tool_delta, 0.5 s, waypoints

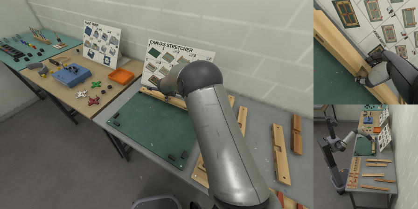R 70 538 510, -1 100 -1, 49 1 87, 34, tips 12 15 105, 18 61 105, 4 61 105, -11 62 102. Base. Head -8 49. Camera 584, 0 76 65, 100 0 0

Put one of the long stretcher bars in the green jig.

R499502508498500502485t504540483i499476492m500487496r500494499 B500500500
